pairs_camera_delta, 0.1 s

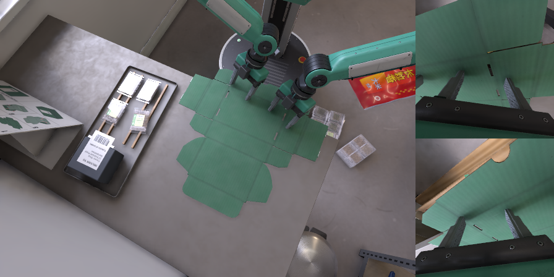R 119 -179 885, -25 53 81, 62 73 -29, 75. L 250 -76 841, -24 52 82, 62 73 -29, 75. Base. Camera 1588, -7 -31 -95

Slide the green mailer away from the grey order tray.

R: position x=+1 y=-1 z=+4 rotation rx=+0.9 ry=+0.1 rz=+0.0 | L: position x=+0 y=+1 z=+3 rotation rx=+0.7 ry=+0.2 rz=+0.1 grip=-1 | base forward=+0 left=+0 turn_left=+0.0
